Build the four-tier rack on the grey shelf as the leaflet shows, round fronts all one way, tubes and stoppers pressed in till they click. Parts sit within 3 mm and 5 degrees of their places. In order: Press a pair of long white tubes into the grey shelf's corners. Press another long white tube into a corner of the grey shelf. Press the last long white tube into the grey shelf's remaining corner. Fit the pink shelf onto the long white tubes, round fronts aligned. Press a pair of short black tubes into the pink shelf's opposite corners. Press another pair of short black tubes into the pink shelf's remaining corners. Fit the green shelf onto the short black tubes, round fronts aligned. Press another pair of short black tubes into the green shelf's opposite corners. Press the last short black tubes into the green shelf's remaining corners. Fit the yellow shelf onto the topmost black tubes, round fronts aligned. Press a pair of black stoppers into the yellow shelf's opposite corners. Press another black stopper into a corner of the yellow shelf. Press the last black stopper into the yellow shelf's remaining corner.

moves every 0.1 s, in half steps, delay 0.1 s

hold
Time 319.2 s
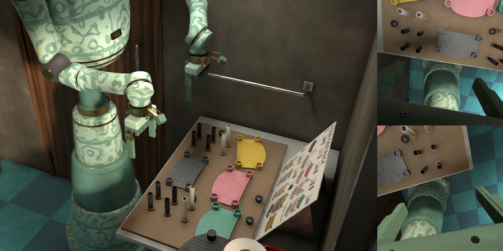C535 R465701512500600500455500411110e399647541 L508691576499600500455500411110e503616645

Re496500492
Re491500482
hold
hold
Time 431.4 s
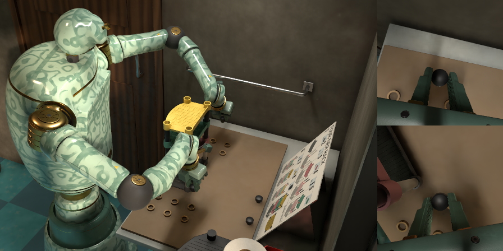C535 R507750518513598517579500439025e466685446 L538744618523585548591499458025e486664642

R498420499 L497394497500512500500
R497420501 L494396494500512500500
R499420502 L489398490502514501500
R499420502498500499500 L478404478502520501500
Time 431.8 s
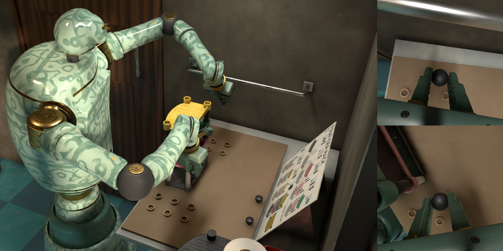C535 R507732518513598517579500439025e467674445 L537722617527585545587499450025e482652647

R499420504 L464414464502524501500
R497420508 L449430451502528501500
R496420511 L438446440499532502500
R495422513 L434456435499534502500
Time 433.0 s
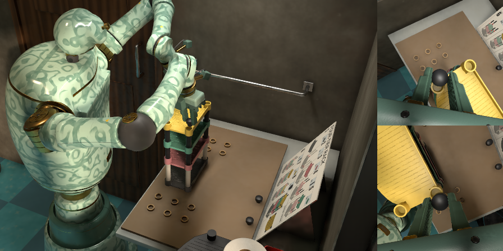C535 R503689531513598516579500439025e470644456 L502689582549584521539500408025e473626641

hold
L498500499
R500498500
R500500500 L500502500
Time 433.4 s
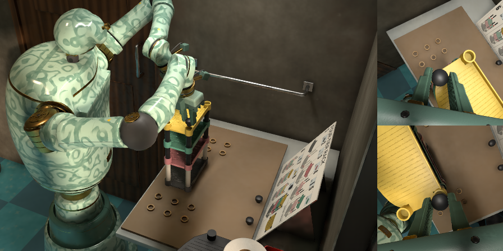C535 R503691533513598517579500439025e470645457 L500690580549585520538500408025e474626639

R497506501 L499508504
R495512502 L496516505
R495516502 L497520503e510516501
R497518501 L500518500
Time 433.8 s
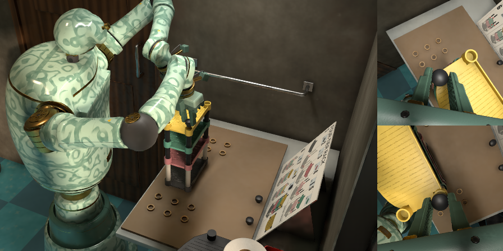C535 R502692533513598517579500439025e470645457 L500692580549585520538500408025e474627639

R500516500 L500516500
R500514500 L498516499
R498516499 L498516499
R498516499 L500516500
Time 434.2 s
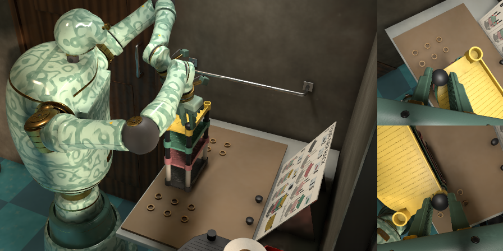C535 R502696533513598517579500439025e471648456 L500697580549585520538500408025e476629639

R498518499 L497520501
R500522500 L499522502
L501522503
R499518502
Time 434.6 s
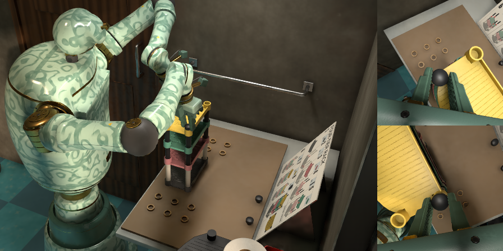C535 R502697533514597517579499439025e471649456 L500697580551584520538499408025e477630638

R499512502 L499512502
R499504502e504506506 L499502502
R499500502 L500496500
L500490500
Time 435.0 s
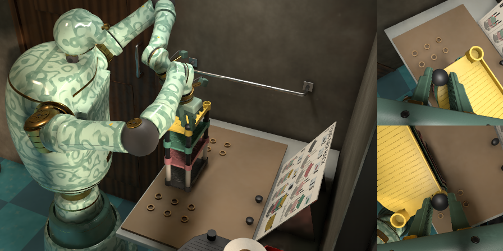C535 R502697533513598517579500439025e471649456 L500697580550584521538500408025e477630638

R497498501
L498492499
R500500500
hold
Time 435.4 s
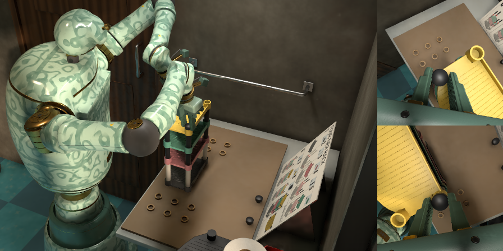C535 R502697533513598517579500439025e471649456 L500696580549585521538501408025e476629638

hold
R498496499 L500504500
R498492499 L500510500
L497508501
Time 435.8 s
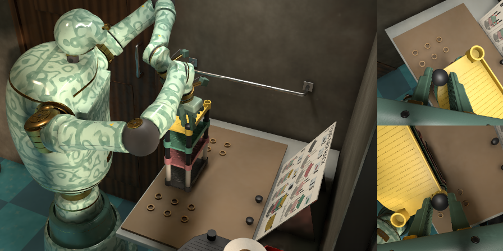C535 R502696533513598517579500439025e471649456 L500697580549585520538500408025e476629638

R499496502 L497504501
hold
hold
R500502500
R500506500500500500527 L498502499502500501527
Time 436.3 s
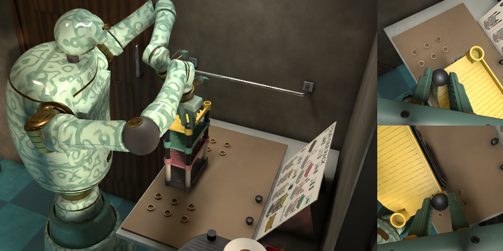C535 R502696533513598516579500439025e471648457 L500697580549585520538499408025e476630639

L498500499
hold
R497500501
hold
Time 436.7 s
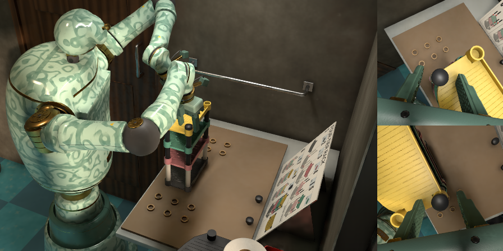C535 R502697533513598516579500439052e471649456 L500697580549585520538500408052e476630638

hold
L500500500
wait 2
R505474498 L497488501
R517452495503502499500 L497476501
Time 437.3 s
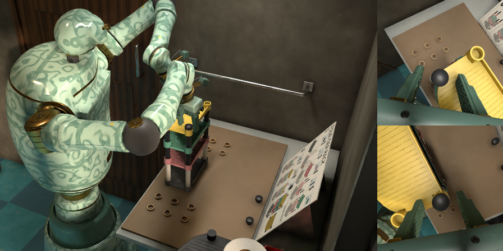C535 R502697533513598516579500439052e471649457 L500697580549585520538500408052e477630638

R550464490505512498500 L499464504
R586488484506520494500 L501458509499502502500
R602516481508528490500 L505456517499506504500e479498535
R602534481510532489500 L506454525497508508500e477508547
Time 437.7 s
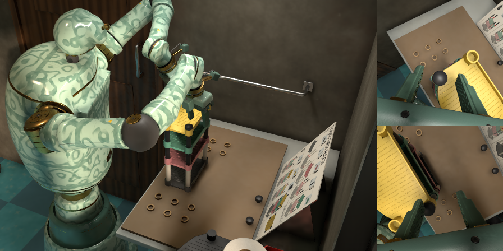C535 R510690531515597518576500434052e471647458 L500691581549585520538500407052e473626641

R598548481510534489500 L503454533496510511500e473512552
R593556482509534486500 L505456535495512513500e471516551
R586566484507532486500 L506458536497512514500e473514546
R575578484507530486500 L506458538497512514500e475516542
